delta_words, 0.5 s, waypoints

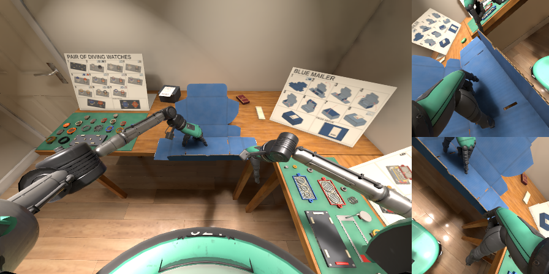R 182 507 274, 4 97 -23, -18 23 95, 71, tips 15 -12 123, 15 105 124, 6 43 74, -10 41 66, -22 39 59. L -55 556 435, 0 100 1, -100 0 -3, 70, tips 15 11 123, 15 -104 124, 6 -43 74, -10 -40 66, -21 -39 60. Base. Head 0 48. Camera 1449, 0 75 66, 100 0 0

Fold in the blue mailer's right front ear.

R left 36 up 1 away 67 tipaway 0t500500501i500501500m500500500r500500500l500500500 L left 4 down 15 near 3 tipnear 1 cw 1 tipleft 2 close 15t498496500i504513503m500500500r500500500l501500500 B500500500
